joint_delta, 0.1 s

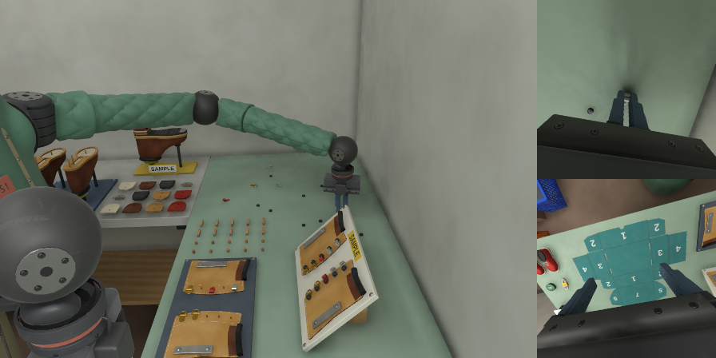R joints 6 105 0 122 106 -87 31, 548 -540 323, 0 0 -100, 0 100 0, 110. L joints 79 44 -90 74 84 -80 -75, 928 380 21, 1 1 -100, 97 -25 0, 9. Torso joints 635. Base. Camera 734 -809 707, -3 90 -43, 100 1 -4

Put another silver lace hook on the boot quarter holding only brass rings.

R502499499500500500500500 L519506492524509489519491 B500500500
